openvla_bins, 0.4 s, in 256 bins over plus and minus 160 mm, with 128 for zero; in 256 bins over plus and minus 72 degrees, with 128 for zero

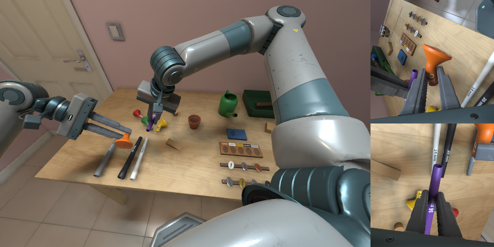R -134 -16 511, -36 48 80, -91 -36 -20, 16. L -208 38 434, 78 42 47, -54 83 14, 19. Base. Head -26 46. Camera 548, 0 -70 -72

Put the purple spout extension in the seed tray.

130 123 127 127 127 130 0 164 117 129 146 151 133 0 128 128 128 128 128
